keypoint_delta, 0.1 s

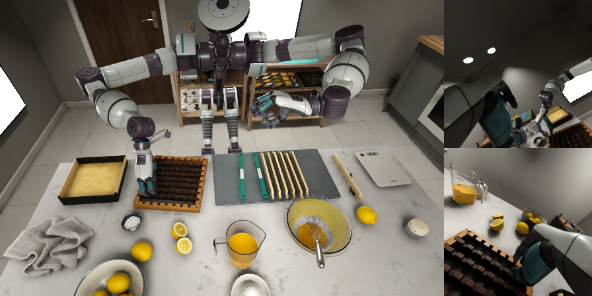R -284 826 620, 5 100 -6, -3 -6 -100, 14, tips 22 40 153, 30 74 154, 6 75 154. L 122 520 672, -71 70 -6, 70 71 8, 13, tips 25 -35 134, 26 -82 135, 9 -55 92. Base. Camera 913, 0 70 72, 100 0 0

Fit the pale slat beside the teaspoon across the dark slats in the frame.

R500470500500500505500500496t500500500i500501500m500501501 L500500500t500500500i500500500m500500500 B500500500
